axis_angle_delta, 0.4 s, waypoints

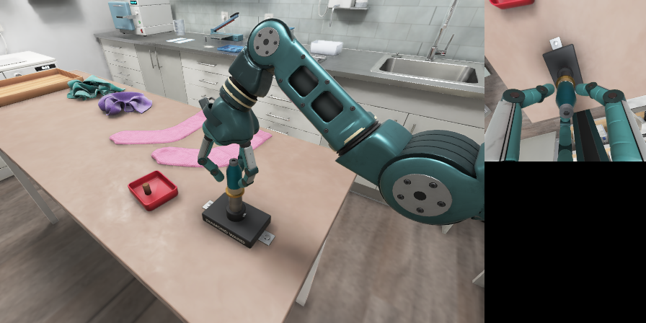R 644 -84 153, -1 -1 -100, -80 -61 1, 40, tips 0 -29 152, 24 14 152, -24 14 152. Base. Camera 436 227 460, 42 -69 -60, -86 -51 -2

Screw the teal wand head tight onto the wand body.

position: 0.1 -0.1 0.0; rotation: 0.02 0.00 1.00 45.4; gripper: 4.1; thumb: 0.0 0.0 0.0; index: 0.0 0.0 -0.1; middle: -0.1 0.0 0.0
base: 0.0 0.0 0.0
